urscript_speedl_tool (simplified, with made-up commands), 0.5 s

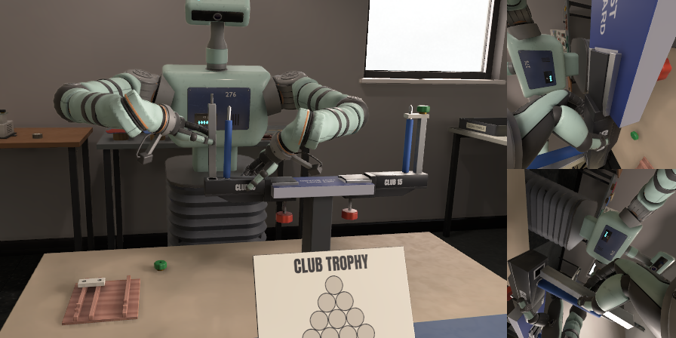R -96 174 1066, 90 38 21, -19 -8 98, 12, tips 13 25 105, 17 48 106, 3 50 105. L -8 278 1085, -65 75 -12, 18 0 -98, 34, tips 12 -13 104, 15 -59 105, 3 -59 105. Base. Camera 498, 0 22 98, 100 -2 0

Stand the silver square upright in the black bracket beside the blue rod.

right: speedl(in_tool([0.013, -0.001, 0.007, 0.05, 0.02, -0.07]), a=5)
right: rq_move(255)
right: set_thumb([0.000, 0.000, 0.000])
right: set_index([0.000, 0.000, 0.000])
right: set_middle([0.000, 0.000, 0.000])
left: speedl(in_tool([0.000, 0.000, 0.000, 0.00, 0.00, 0.00]), a=5)
left: rq_move(194)
left: set_thumb([-0.003, -0.001, 0.001])
left: set_index([0.000, 0.000, 0.000])
left: set_middle([0.000, 0.000, 0.000])
set_base([0.000, 0.000, 0.000])
